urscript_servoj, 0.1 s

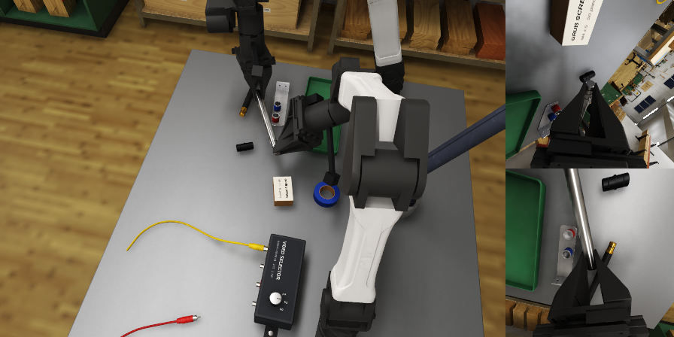R joints 15 20 96 68 76 73, 354 -136 70, -13 21 -97, 85 52 -1, 15. L joints 76 22 101 48 138 7, 264 -1 68, 75 9 -66, 59 38 71, 12. Camera 163 489 787, 17 -50 -85, -95 -31 0
servoj([0.2649, 0.3511, 1.6781, 1.1888, 1.3321, 1.2786]) # right
rq_move(203) # right
servoj([1.3214, 0.3905, 1.7672, 0.8390, 2.4108, 0.1173]) # left
rq_move(213) # left

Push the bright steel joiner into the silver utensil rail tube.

servoj([0.2641, 0.3507, 1.6797, 1.1893, 1.3271, 1.2783]) # right
rq_move(237) # right
servoj([1.3194, 0.4021, 1.7511, 0.8287, 2.4179, 0.1168]) # left
rq_move(247) # left
